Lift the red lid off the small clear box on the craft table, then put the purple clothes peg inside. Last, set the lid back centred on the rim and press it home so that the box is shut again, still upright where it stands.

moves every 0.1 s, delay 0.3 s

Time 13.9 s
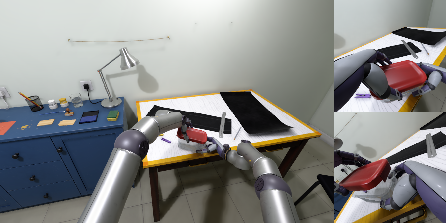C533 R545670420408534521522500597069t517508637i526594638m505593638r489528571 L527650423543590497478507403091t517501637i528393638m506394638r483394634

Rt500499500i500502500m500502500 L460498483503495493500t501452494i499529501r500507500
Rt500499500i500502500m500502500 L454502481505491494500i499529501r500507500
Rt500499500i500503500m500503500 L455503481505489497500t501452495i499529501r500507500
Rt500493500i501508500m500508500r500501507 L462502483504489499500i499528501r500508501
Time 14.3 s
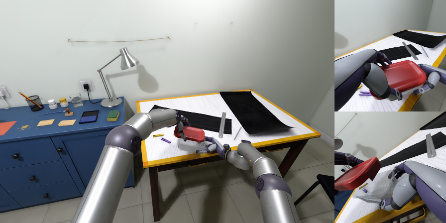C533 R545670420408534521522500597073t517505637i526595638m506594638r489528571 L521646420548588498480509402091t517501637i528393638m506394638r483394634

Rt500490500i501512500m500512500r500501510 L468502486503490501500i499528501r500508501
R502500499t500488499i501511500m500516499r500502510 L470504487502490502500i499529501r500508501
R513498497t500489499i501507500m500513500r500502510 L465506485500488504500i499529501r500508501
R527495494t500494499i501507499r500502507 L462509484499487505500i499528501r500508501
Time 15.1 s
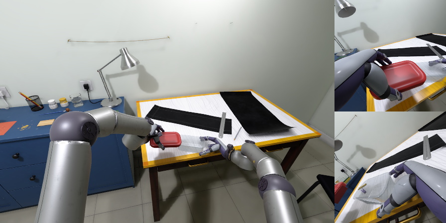C533 R551669419408534521522500597106t516487635i528612638m505615638r489530585 L488648408545586523512520403091t517501637i528393638m505394638r483394634

R506465465 L500530500495499503500i499528501r500507501
R501469469 L501521500496499502500i499528501r500507501
R498481481 L500515500497500501500i499528501r500507500
R499493493 L500513500498500501500i499528501r500507500
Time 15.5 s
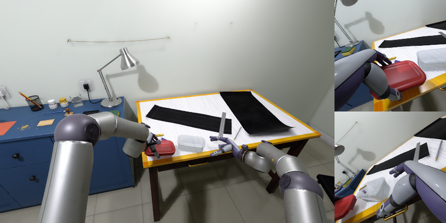C533 R562661409409534521523500597106t516488636i528616637m506616638r489530588 L482662405538591520519513403091t517501637i528393638m505394638r483394634

L500512500498500501500i499529501r500507500
L500512500498500501500i499529501r500508501
L500509500i499529501r500508501
Li499529501r500508501
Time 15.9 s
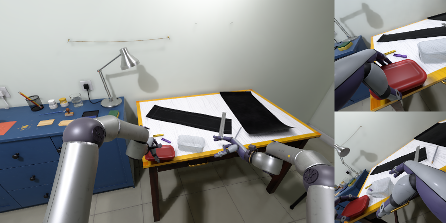C533 R562652400409535521523500597106t516488636i528615637m506616638r489530588 L482670405536592516520509402091t517501637i528393638m505394638r483394634

Li499529501r500507501
Li499529501r500507501
Lt501461498i499523502m500513500r500506500
Lt500485501i500509501m500505500r500502500
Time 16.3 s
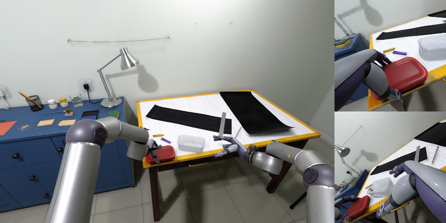C533 R562652401408534521522500597106t516488636i528615637m506616638r489530588 L482673405536592514520507402092t517501637i528393638m505394638r483394634

Lt500501500i500499500m500499500r500499500
Lt500501500i500499500m500499500
Lt500501500i500498500m500498500r500498500
Lt500501500i500498500m500498500r500497500
Lt500504500i500497501m500495500r499494500
Lt500508499i500495500m500493500r499492500
L500500500
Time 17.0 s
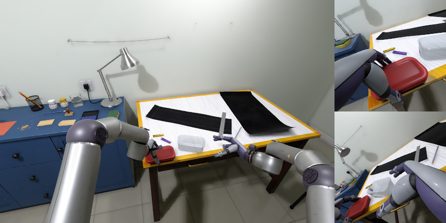C533 R562652401408534521522500597106t516488636i528615637m505616638r489530588 L482673405535593514520507402097t517505636i528391638m505392638r483392634

Lr500497500
hold
hold
hold
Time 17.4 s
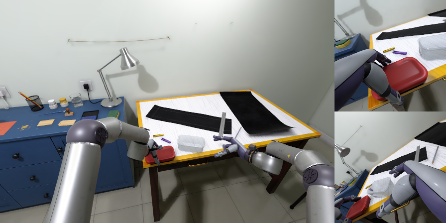C533 R562652401408534521522500597106t516488636i528615637m505616638r489530588 L482673405535593514520507402106t517512636i528386637m505385638r482384634

hold
L500498500
L500486500
L500471500
L500463500
L500465499
L500478499499501500500
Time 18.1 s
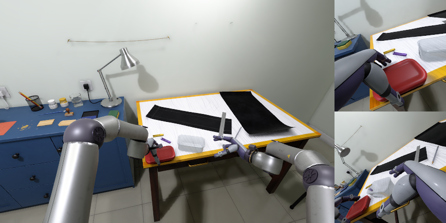C533 R562652400408534521522500597106t516488636i528615637m505616638r489530588 L483669405535593514520508402106t517513635i528385637m505385638r482384634

hold
hold
hold
hold
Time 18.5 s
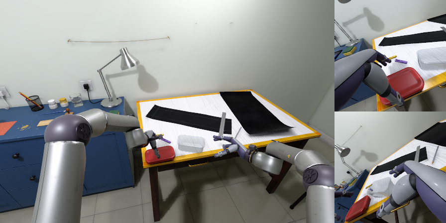C533 R562652401408534521522500597106t516488636i528615637m505616638r489530588 L482657405534593514520508402106t517513635i528385637m505384638r482384634

Lm500505500r500501500
Lm500527499r502516502
Lm500556487r505552494
Lm500563472r506574470
Lm500546467r505560458
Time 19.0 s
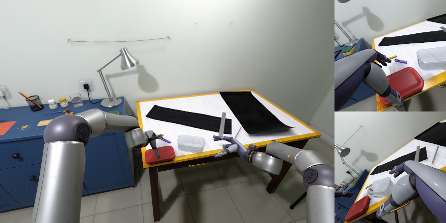C533 R562652401408534521522500597106t516488636i528615637m506616638r489530588 L483657405535593514519507402106t517513635i528385637m505388638r482385634

Lr502532463
Lm500507490r501509486
Lm500505493r500504491
L501500501501500500500t500492502i500502501
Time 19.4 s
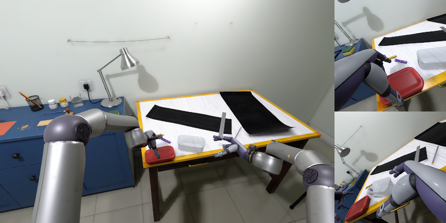C533 R562652401408534521522500597106t516488636i528615637m505616638r489530588 L483657405535593514519507402076t517513635i528385637m506457609r489462602

L504501511505505501500t499487502i499508501m500502496r500502495
L508502522510512502500t500484501i499512501
L510502525511515502500t500489500i499512500
L512502523510516502500t500492499i499510500
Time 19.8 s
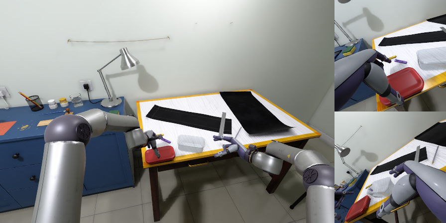C533 R562652401408534521522500597106t516488636i528615637m505616638r489530588 L483657406535593515518509402068t517509636i528387638m506463600r489469589

L511503518508514502500t500492494i499510495
L510502514505512502500t500488485i499511489
L508501513503512503500t500488481i499512480
L509504513501513505500t500490485i499511481
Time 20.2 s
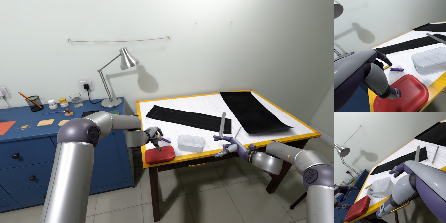C533 R562652401408534521522500597106t516488636i528615637m506616638r489530588 L487658416536591521496524403044t517493637i527402638m505463599r489469588

L509506513499514507500t500491490i499510487
L507508513499514510500t500495496i499509495
L503510511499512512500t500496497i500502498
L500510511498510513500t500499499i500501499
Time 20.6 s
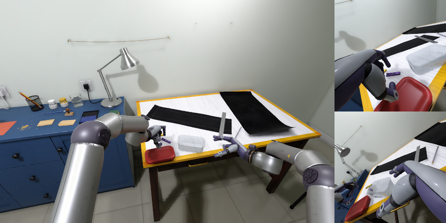C533 R562652401408534521522500597106t516488636i528615637m505616638r489530588 L491660420534592517477526406021t517478617i526418617m506463599r489469588

L497509513498508515500t500495499i499505498m500501498r500500498
L494507515499505517500t500499499i500502500m500501500r500500501
L492505517500503519500t500496499i500503499m500500499r500500499
L490502519502501519500t500501500i500500501m500499501r500500501
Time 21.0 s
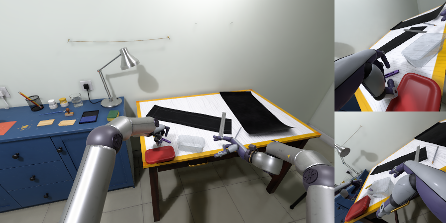C533 R562652401408534521522500597106t516488636i528615637m506616638r489530588 L491665425519598508456516411014t517473614i526423614m506463599r489469588

L489498520504499519500
L491495518504498516500m500500501
L494495515504498512500
L496497509503499507500
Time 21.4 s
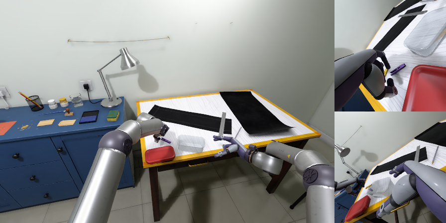C533 R562652401408534521522500597106t516488636i528615637m505616638r489530588 L486667432492599508451503413010t517471613i525426614m505463598r489469588

hold
hold
hold
L512512501
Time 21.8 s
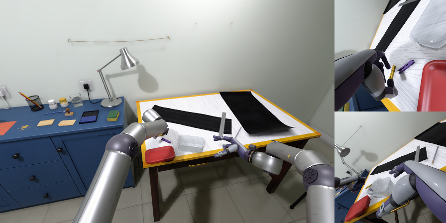C533 R562652401408534521522500597106t516488636i528615637m506616638r489530588 L483665437477597512453500412011t517472613i525426614m505464599r489469588

L523524502500501500500
L523529502
L516526502
L509523501
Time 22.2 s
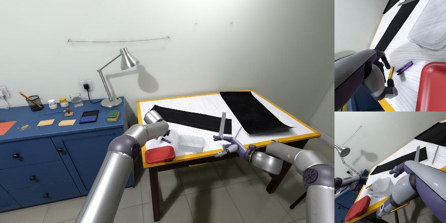C533 R562652401408534521522500597106t516488636i528615637m506616638r489530588 L487668437477597512453500412011t517472613i525426614m505464599r489469588

L503518501
L500511501
hold
Li500497502
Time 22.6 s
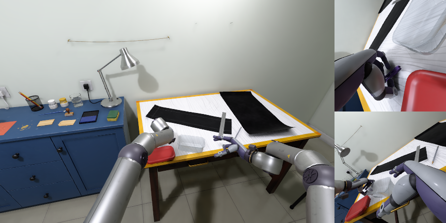C533 R562652401408534521522500597106t516488636i528615637m506616638r489530588 L492679438477596512452500412011t517472613i525426614m506464599r489469588

Li500497503
Lt500497500i500500503
Lt500495500i500502503
Li500503502
Lt500496500i500503502
Li500503502
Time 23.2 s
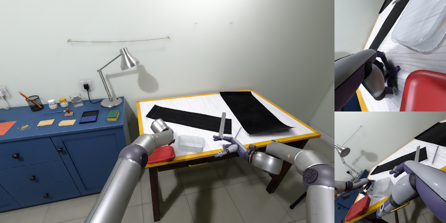C533 R562652401408534521522500597106t516488636i528615637m506616638r489530588 L492680439477597513452501412009t517471613i525428612m506464599r489469588

Lt500498500i500503502
Lt500498500i500503502
Lt500497500i500503502
Lt500497500i500503502
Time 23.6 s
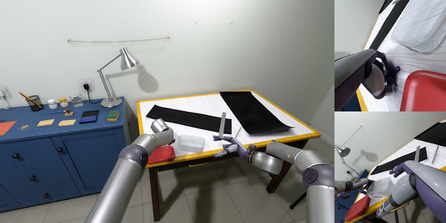C533 R562652401408534521522500597106t516488636i528615637m505616638r489530588 L493680439478597513452501412001t517466613i525433612m506464599r489469588

Lt500501499i500498501
Lt500499498i500499500m500501498r500500498
Lt501497498i500501500m500502495r500502495
Lt501496498i500502500m500502495
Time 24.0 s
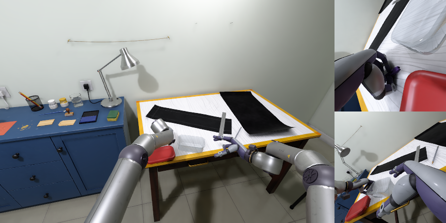C533 R562652401408534521522500597106t516488636i528615637m505616638r489530588 L493680439477597513452501412000t517464614i524438612m506464599r489469588

Lm500502495r500501495
Lt500497498i500503500m500502495r500501495
Lm500502495r500501495
Lm500502495r500501495
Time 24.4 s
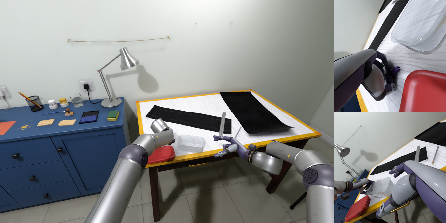C533 R562652401408534521522500597106t516488636i528615637m505616638r489530588 L492680439477597513452501412000t518462612i524437611m506465595r489471584

L499503499m500501495r500501495
L499499499m500501495r500501495
L499494499i500504500m500501495r500500495
L500487499t500498499m500501495r500500496
